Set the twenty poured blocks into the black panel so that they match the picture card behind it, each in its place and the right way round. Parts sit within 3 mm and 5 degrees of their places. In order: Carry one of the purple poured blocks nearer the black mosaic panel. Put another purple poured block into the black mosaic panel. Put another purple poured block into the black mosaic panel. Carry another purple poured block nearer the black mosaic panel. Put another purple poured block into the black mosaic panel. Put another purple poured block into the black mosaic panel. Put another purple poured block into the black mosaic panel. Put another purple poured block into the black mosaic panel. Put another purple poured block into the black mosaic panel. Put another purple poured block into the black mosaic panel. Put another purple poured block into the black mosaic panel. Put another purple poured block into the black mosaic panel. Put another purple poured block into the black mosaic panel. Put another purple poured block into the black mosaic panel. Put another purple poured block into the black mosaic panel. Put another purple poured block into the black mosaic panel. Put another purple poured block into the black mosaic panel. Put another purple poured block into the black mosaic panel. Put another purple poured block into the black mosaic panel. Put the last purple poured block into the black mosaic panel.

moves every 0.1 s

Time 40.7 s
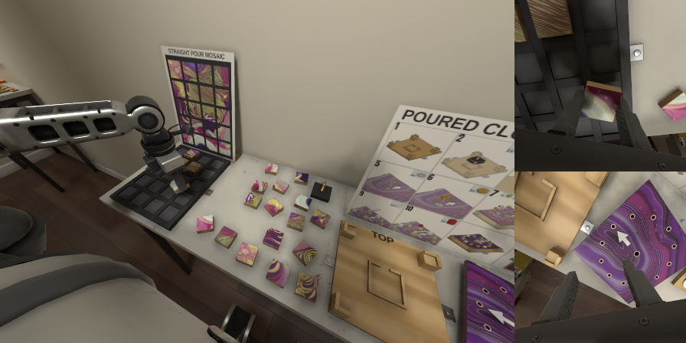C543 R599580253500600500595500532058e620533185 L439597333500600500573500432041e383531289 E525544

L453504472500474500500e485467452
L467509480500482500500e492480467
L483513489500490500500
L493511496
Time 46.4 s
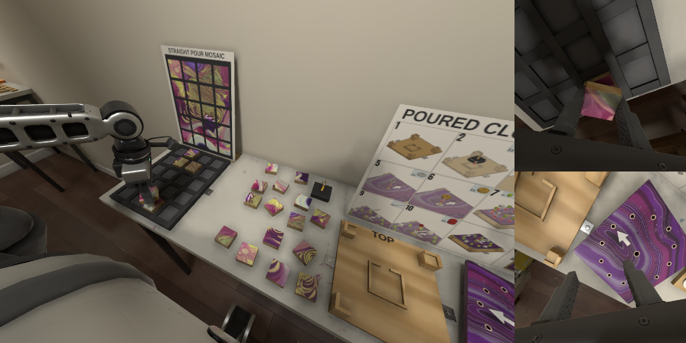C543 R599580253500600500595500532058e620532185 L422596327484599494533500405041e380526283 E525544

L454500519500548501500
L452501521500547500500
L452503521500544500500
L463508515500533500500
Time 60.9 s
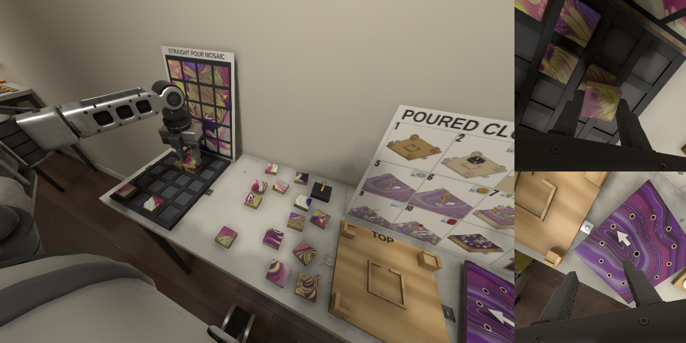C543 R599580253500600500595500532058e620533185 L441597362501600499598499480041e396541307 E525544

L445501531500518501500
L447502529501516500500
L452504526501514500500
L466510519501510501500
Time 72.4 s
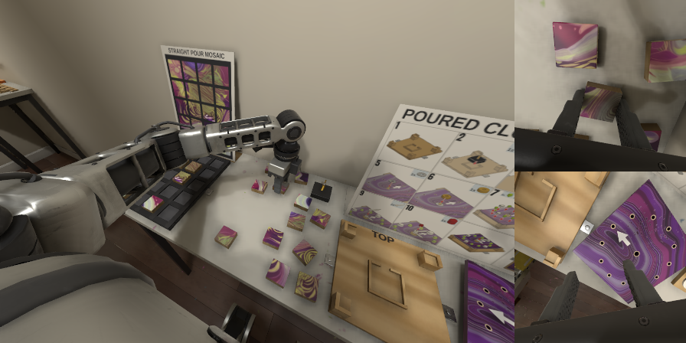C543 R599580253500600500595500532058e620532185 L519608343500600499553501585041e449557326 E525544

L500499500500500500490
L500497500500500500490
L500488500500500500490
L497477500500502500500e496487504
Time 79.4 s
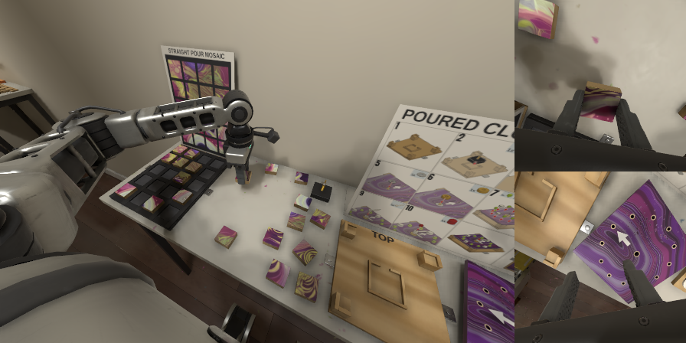C543 R599580253500600500595500532058e620532185 L485597343501600501487501401041e416547321 E525544

L435500500499465501500
L435501500499464500500
L435500500500463500500
L434500500500462500500
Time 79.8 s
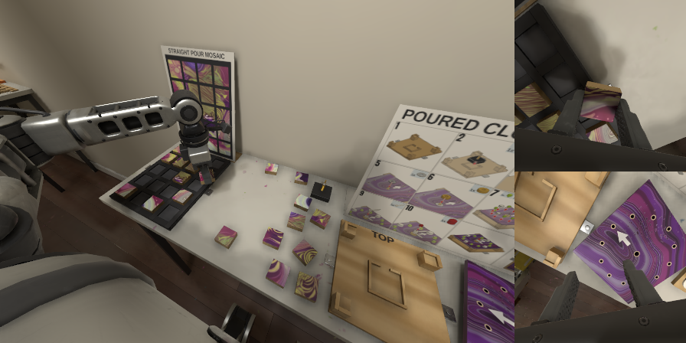C543 R599580253500600500595500532058e620533185 L461597343501600500534500406041e395541306 E525544

L435500500500463500500
L435500501500466501500
L437501501500470501500
L443504500499474500500
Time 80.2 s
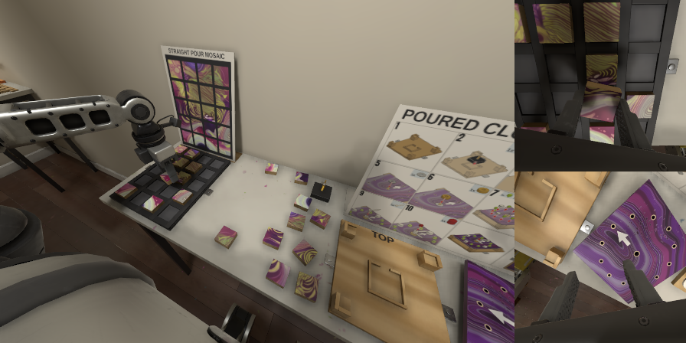C543 R599580253500600500595500532058e620532185 L429597344500600500580500440041e383531289 E525544

L459510500500482500500
L477514500500490500500
L491511500
hold
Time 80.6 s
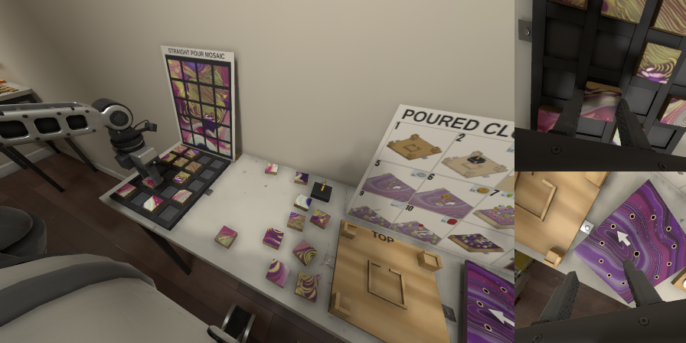C543 R599580253500600500595500532058e620533185 L417601344501600500590499456041e380528284 E525544

L500500500500500501500
hold
hold
L500505501
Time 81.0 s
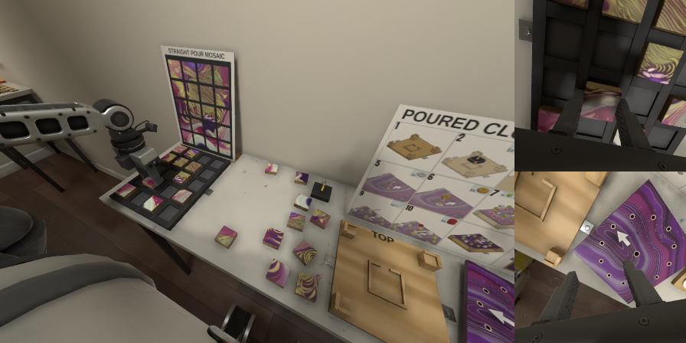C543 R599580253500600500595500532058e620533185 L417601344500600500590500456041e380528284 E525544

L500509501
L500509500
L501507500
L501506500
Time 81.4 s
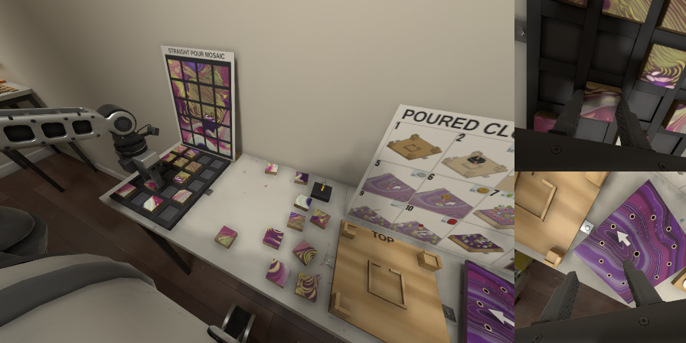C543 R599580253500600500595500532058e620533185 L417605344500600500590500456041e381528285 E525544

L500506500
hold
hold
L500502500500500500510
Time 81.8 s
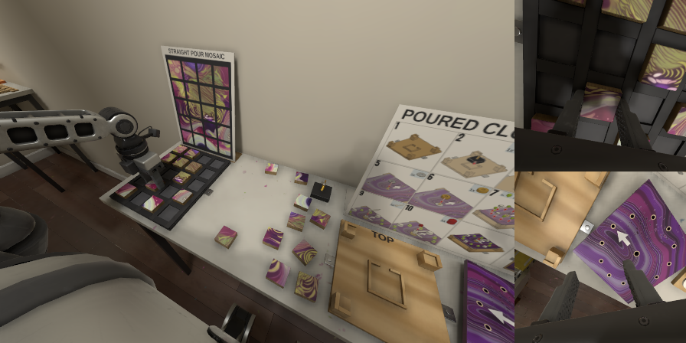C543 R599580253500600500595500532058e620533185 L417606344500600500590500456041e381529286 E525544

L500502500500500500508
L500499500
L500487500
L504475498e497499494
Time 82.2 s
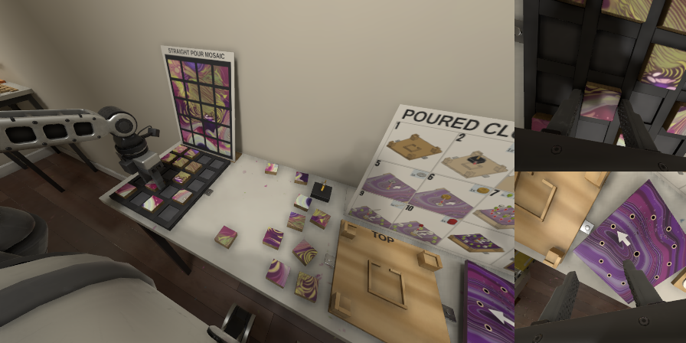C544 R599580253500600500595500532058e620532185 L417604344500600500590500456049e381528285 E525544

L522478485499500500500
L542489471497501501500
L552497464496501502500
L555499463496501502509
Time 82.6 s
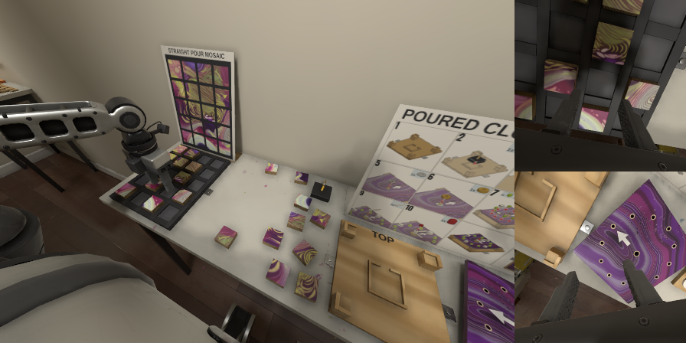C543 R599580253500600500595500532058e620533185 L432598333498600497589500455049e381530286 E525544

L555499462495501502500
L555499462495502502500
L556499462495502502500
L556499462495501502500e537525544
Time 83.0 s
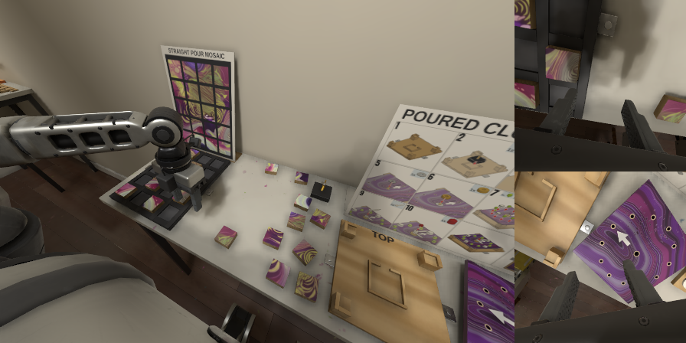C543 R599580253500600500595500532058e620532185 L453597319495599491589500453058e390539301 E525544

L553499464496501502500
L549499467497501502500
L537501474497500501500
L524503483498500500500
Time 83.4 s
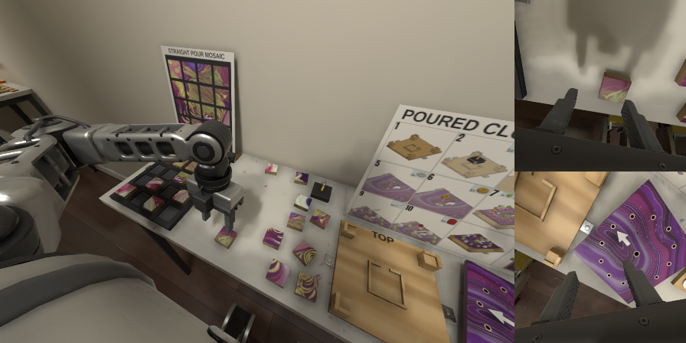C543 R599580253500600500595500532058e620533185 L476597303491599486588501452058e409549317 E525544

L511503492
hold
hold
hold
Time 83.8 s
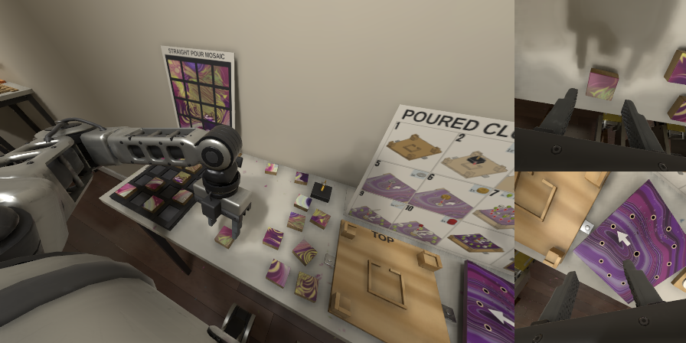C543 R599580253500600500595500532058e620533185 L479598301492599485588500452058e412551318 E525544

L501500500
L501502500
L500513500
L500523500
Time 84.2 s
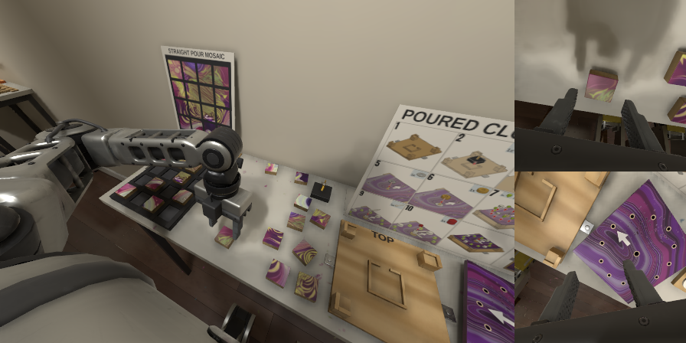C543 R599580253500600500595500532058e620533185 L479600301492599485588500452058e412552318 E525544

L500523500
L501518500
L500510500
L500503500500500500460
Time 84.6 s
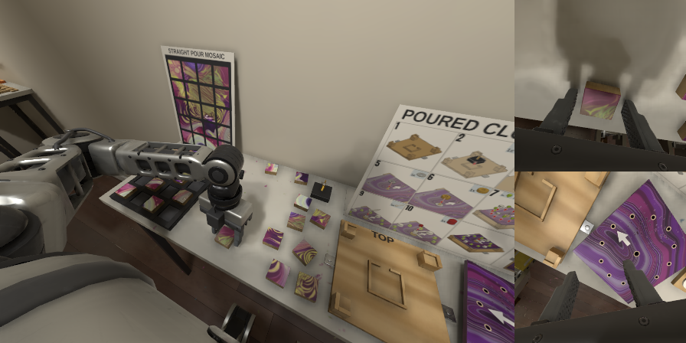C543 R599580253500600500595500532058e620533185 L479608301492598485588500452058e412555317 E525544

L500500500500500500460
L500500500500500500460
hold
L500497500
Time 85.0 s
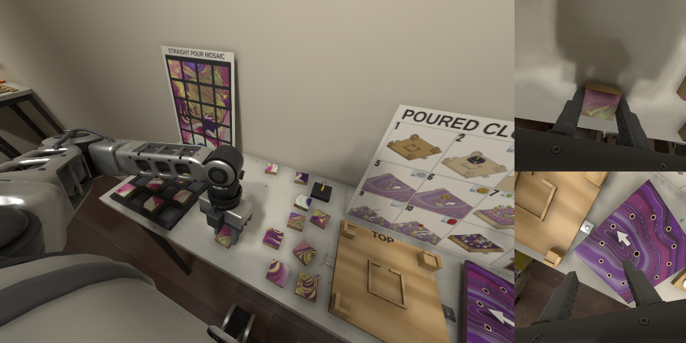C543 R599580253500600500595500532058e620533185 L479608301492598485588500452041e412555317 E525544

L500486500
L499475504500502500500
L494473522500512500500
L489478542500524500500
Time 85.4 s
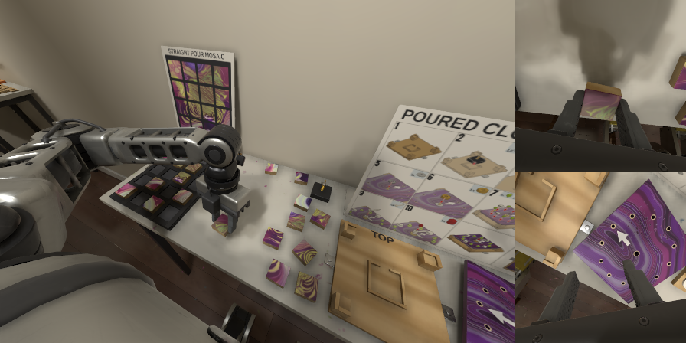C543 R599580253500600500595500532058e620533185 L478598307490599486581500442041e411551318 E525544

L485488556500534500500
L483496562500540500500
L483500564500544501500e499490502
L484500564501546501500
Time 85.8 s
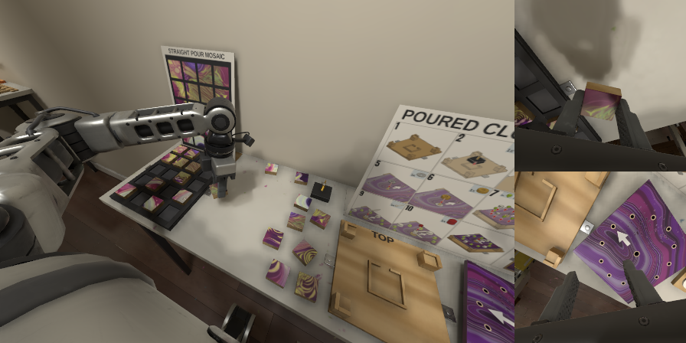C543 R599580253500600500595500532058e620533185 L471597334484598493534499406041e410546318 E525544

L484500565501546500500
L484501565501544500500
L485502563501540500500
L487504558501534500500
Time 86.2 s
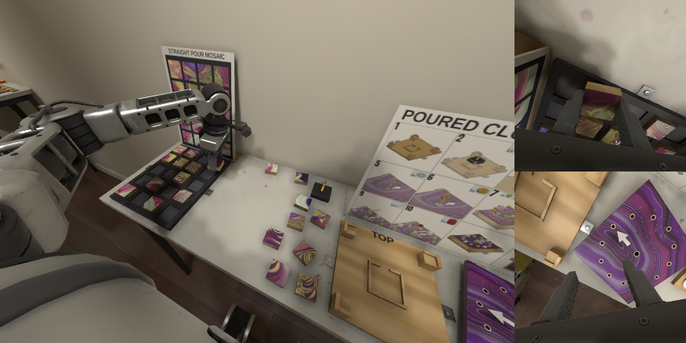C543 R599580253500600500595500532058e620533185 L464597361484599503473499404041e412544320 E525544

L490510542501524500500
L495514524502514500500
L498511510
L500505503501502500500
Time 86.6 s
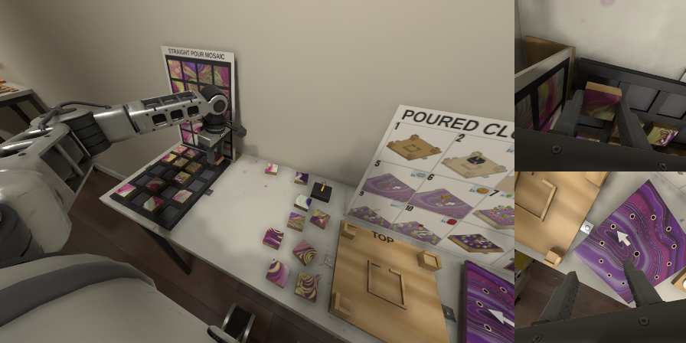C543 R599580253500600500595500532058e620533185 L462601370485599508457500410041e414545321 E525544

L500501500
hold
L500500500500500501500
L501500500503499507500
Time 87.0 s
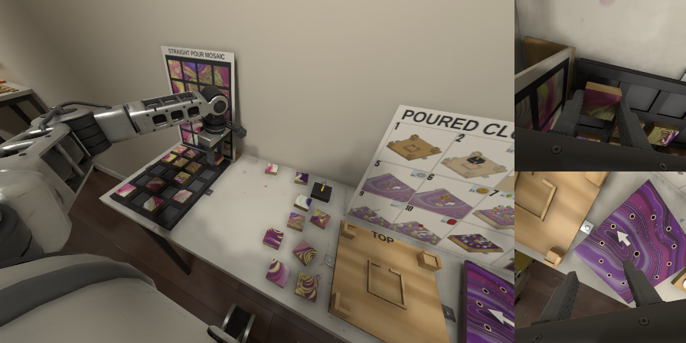C543 R599580253500600500595500532058e620533185 L462601370483598508456500410041e414545321 E525544

L501501499505499512500
L501506499504500510500
L500510500
L500510500
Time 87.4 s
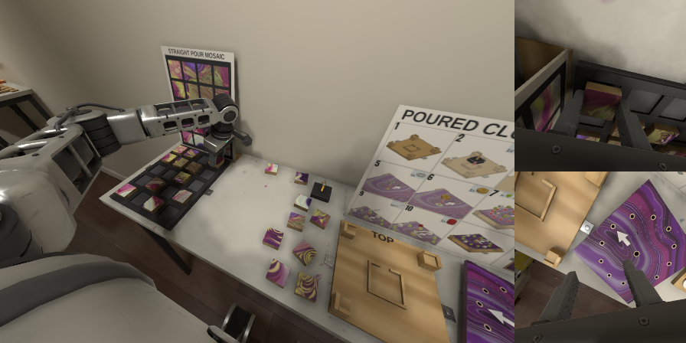C543 R599580253500600500595500532058e620533185 L462604370472595513456499410041e418546322 E525544

L500508500
L500506500
L500505500
L500506500500500500500
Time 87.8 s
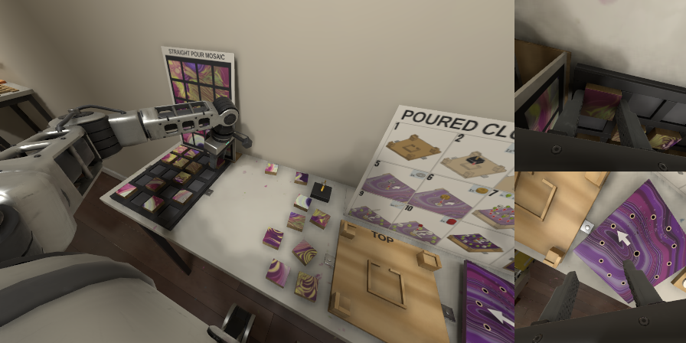C543 R599580254500600500595500532058e620533185 L462605370472595513456500410041e418547323 E525544

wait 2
L500502500
L500498500
L500497500500500499500
L500497500500500498500
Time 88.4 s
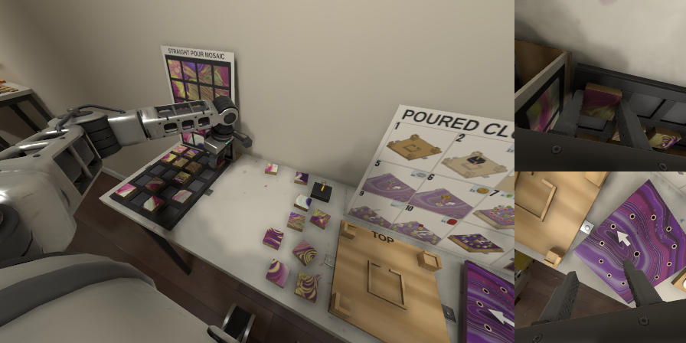C543 R599580253500600500595500532058e620533185 L462605370473595513456500410041e418547322 E525544

L500500500
L500503500
L501505500e501498501
L501506500
